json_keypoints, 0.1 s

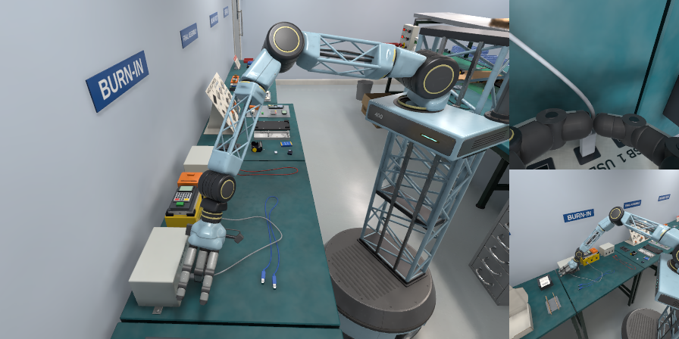R 921 77 40, 38 33 -86, 38 80 47, 0, tips 0 -14 157, 30 105 172, 0 9 159, -30 105 172. Base. Camera 990 620 756, -35 -76 -55, -90 43 -2
{"arm": {"points": [875.0, 37.6, 143.3, 917.1, 69.1, 35.0, 924.7, 85.0, 44.4], "thumb": [0.0, -13.7, 157.4], "index": [30.3, 104.7, 171.7], "middle": [0.0, 9.3, 159.3], "ring": [-30.3, 104.7, 171.7]}, "base": [0.0, 0.0, 0.000]}

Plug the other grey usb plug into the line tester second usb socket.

{"arm": {"points": [874.4, 38.0, 143.1, 913.6, 63.5, 31.2, 926.8, 91.3, 47.7], "thumb": [0.0, -19.6, 157.9], "index": [30.3, 120.8, 160.1], "middle": [0.0, 17.7, 160.0], "ring": [-30.3, 120.7, 160.1]}}
